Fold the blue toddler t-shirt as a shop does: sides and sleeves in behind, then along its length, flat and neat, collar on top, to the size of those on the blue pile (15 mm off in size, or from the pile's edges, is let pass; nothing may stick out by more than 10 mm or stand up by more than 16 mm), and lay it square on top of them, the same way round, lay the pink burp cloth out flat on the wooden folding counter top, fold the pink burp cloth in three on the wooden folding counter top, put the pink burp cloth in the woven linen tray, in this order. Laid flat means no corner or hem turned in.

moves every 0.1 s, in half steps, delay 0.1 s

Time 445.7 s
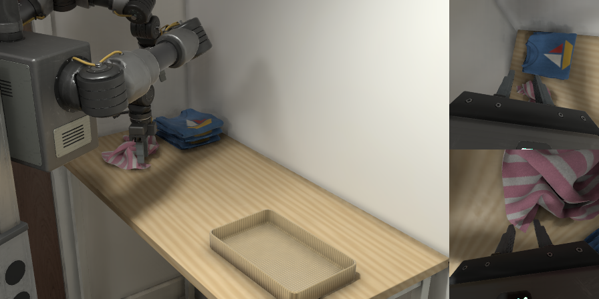C523 R434707704500600500508500600039e475604673 L444656758511587549555536424038e379579724

R502500504500464500500
R500500503500462500500
R502500501500462500500
R502500501500462500500
R502498501500462500500e490488503
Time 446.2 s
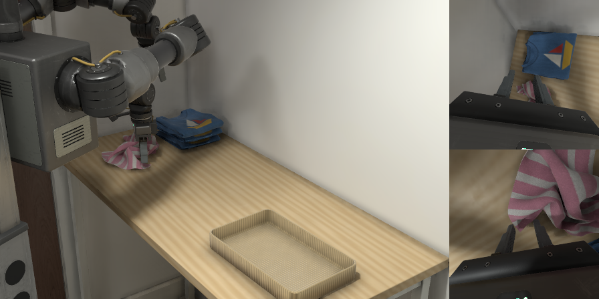C523 R435707705500600500475500597039e474602674 L444656758511587549555536424038e379579724

R502500501500464500500
R502502501500470500500
R499504502500476500500
R499508502500480500500
R499512502500480500500
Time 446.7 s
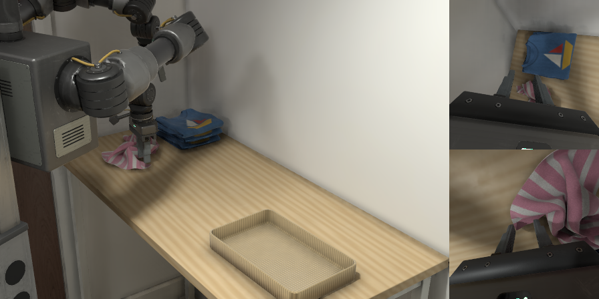C523 R435707705500600500450500587039e473600674 L444656758511587549555536424038e379579724

R500516500500480500500
R499514502500480500500
R499512502500482500500
R502510501500484500500
R501506498500488500500
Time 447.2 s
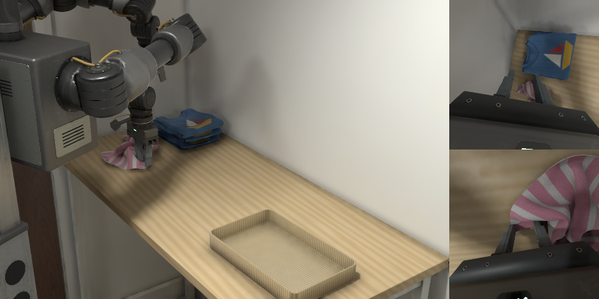C523 R435711706500600500436500577039e471602675 L444656758511587549555536424038e379579724

R500502500
hold
hold
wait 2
R498504499
R498506499
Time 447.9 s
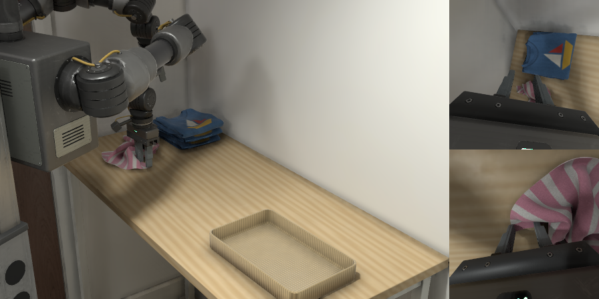C523 R435712706500600500433500574039e471602675 L444656758511587549555536424038e378579724

R500506500
R500506500500500500497
R500506500500500500496
R501506498
R501506498500500500503
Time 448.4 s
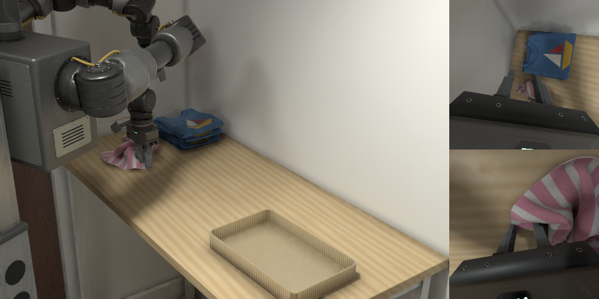C523 R435713706500600500433500574035e471603675 L444655758511587549555536424038e378579724

hold
hold
R501506498498500499495
hold
hold
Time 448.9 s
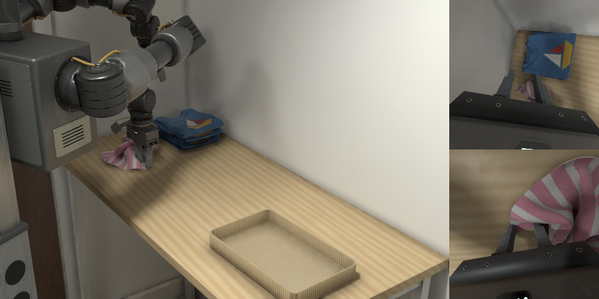C523 R435713706500600500433500574038e471603675 L444656758511587549555536424038e379579724

hold
hold
hold
R501504498500500500497
hold
R501506498
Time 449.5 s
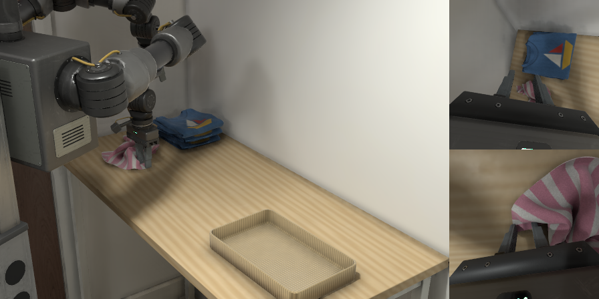C523 R435713706500600500433500574030e471603675 L444656758511587549555536424038e378579724

hold
R501506498498500499495
hold
hold
hold
R501506498500502500497
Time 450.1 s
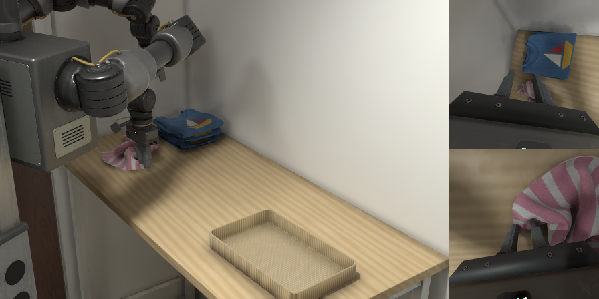C523 R435713706501600500433500574025e471603675 L444655758511587549555536424038e378579724

hold
hold
hold
R501504498498500499495
R501506498
R500506500
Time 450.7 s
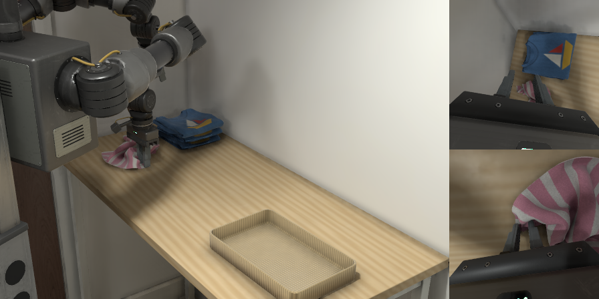C523 R435713706501600500433500575018e471603675 L444655758511587549555536424038e378579724

hold
R500506500500500500497
hold
hold
hold
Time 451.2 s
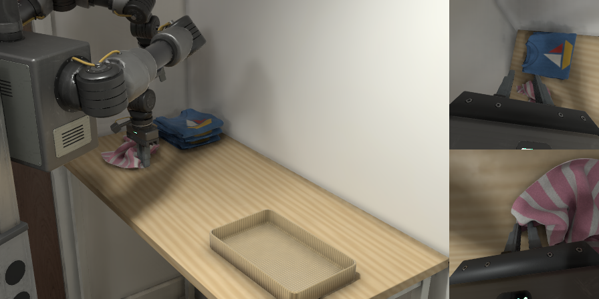C523 R435713706501600500433500575015e471603675 L444655758511587549555536424038e379579724

R501506498500500500495
hold
hold
hold
R501504498498498499497
R501506498
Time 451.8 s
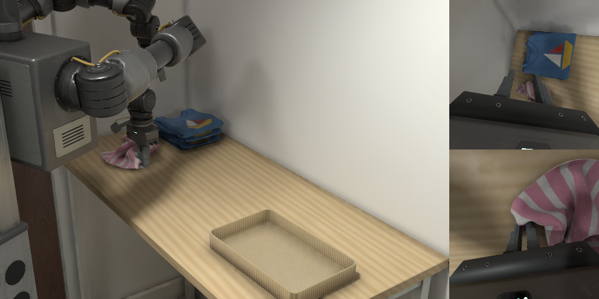C523 R435713706500600500433500575010e471603675 L444655758511587549555536424038e378579724

R501506498500500500500
hold
R501506498500500500497
hold
R500506500498500499504
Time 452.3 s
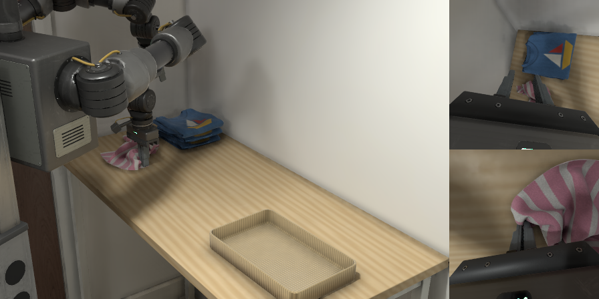C523 R435713706500600500433500574002e471603675 L444655758511587549555536424038e378579724

hold
R500506500500500500495
hold
hold
hold
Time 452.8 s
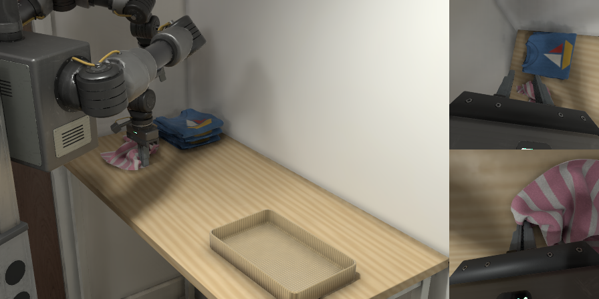C523 R435713706501600500433500574002e471603675 L444655758511587549555536424038e379579724

hold
R501504498
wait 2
R500502500500508503500 L496502499500508507500e502492494
R498498499504516505500 L491504499499514512500e504484488
R498494499505520506500 L488506499498516516500e504484488
R500490500505520506500 L487506498498516516500
R499488502504520505500 L484506498498518516500
